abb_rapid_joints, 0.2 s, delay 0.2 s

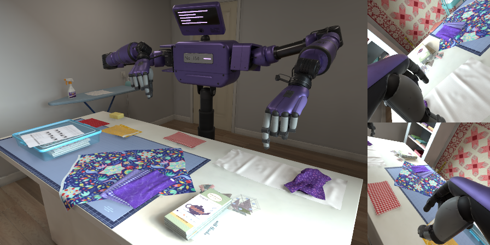R joints 89 44 -73 134 65 -75 66, 580 -82 244, 0 18 -98, 88 46 8, 25, tips 26 46 218, 37 118 220, 3 76 129, -18 70 116, -38 68 104. L joints 9 108 -20 100 -67 38 169, 657 784 161, 0 0 -100, -98 19 0, 83, tips 26 -6 218, 26 -154 220, 10 -76 129, -17 -70 115, -37 -68 104. Torso joints 504. Camera 1711 1101 591, -74 -59 -32, -62 79 -2
T_ROB_R: MoveAbsJ [88.9,44.5,-72.7,134.3,65.2,-75.4,66.1], vmax, fine, tool0;
T_ROB_R: g_MoveTo 24.9;
T_ROB_R: Set_thumb [26.1,46.0,218.0];
T_ROB_R: Set_index [36.8,118.3,219.8];
T_ROB_R: Set_middle [2.5,75.9,129.2];
T_ROB_R: Set_ring [-17.8,70.0,116.1];
T_ROB_R: Set_little [-37.6,68.5,104.4];
T_ROB_L: MoveAbsJ [9.0,107.8,-20.0,100.3,-67.5,37.6,168.9], vmax, fine, tool0;
T_ROB_L: g_MoveTo 83.3;
T_ROB_L: Set_thumb [26.5,-5.6,218.2];
T_ROB_L: Set_index [26.2,-153.7,219.5];
T_ROB_L: Set_middle [10.4,-76.5,129.5];
T_ROB_L: Set_ring [-17.4,-70.3,115.4];
T_ROB_L: Set_little [-37.2,-68.0,104.4];
Set_torso [504.2];

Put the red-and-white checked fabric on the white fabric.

T_ROB_R: MoveAbsJ [89.0,44.4,-72.8,134.3,65.2,-75.5,66.1], vmax, fine, tool0;
T_ROB_R: g_MoveTo 24.6;
T_ROB_R: Set_thumb [26.1,46.1,218.0];
T_ROB_R: Set_index [35.3,117.2,219.8];
T_ROB_R: Set_middle [2.5,75.9,129.7];
T_ROB_R: Set_ring [-18.5,70.1,116.1];
T_ROB_R: Set_little [-36.9,68.5,104.4];
T_ROB_L: MoveAbsJ [9.5,107.4,-20.4,100.1,-67.1,37.7,168.4], vmax, fine, tool0;
T_ROB_L: g_MoveTo 61.7;
T_ROB_L: Set_thumb [26.5,-20.0,218.2];
T_ROB_L: Set_index [26.2,-135.5,219.6];
T_ROB_L: Set_middle [10.4,-76.5,129.6];
T_ROB_L: Set_ring [-17.6,-71.1,115.0];
T_ROB_L: Set_little [-36.6,-68.0,104.3];
